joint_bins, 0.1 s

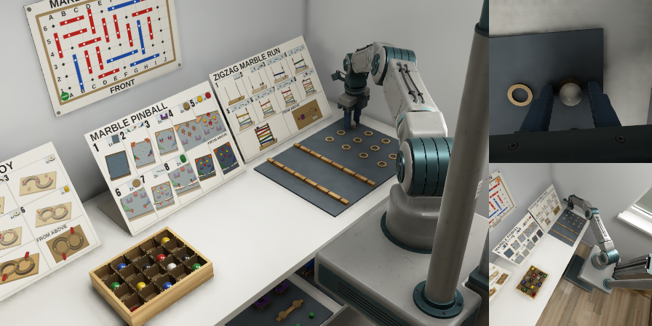R joints 45 79 13 41 -15 58 -36, 608 -466 784, 5 -4 -100, 1 -100 4, 38. Torso joints 553. Base. Camera -375 842 1741, 63 -53 -57, -67 -74 -6

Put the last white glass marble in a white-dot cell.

129 127 128 131 128 125 128 1 128 128 128 128
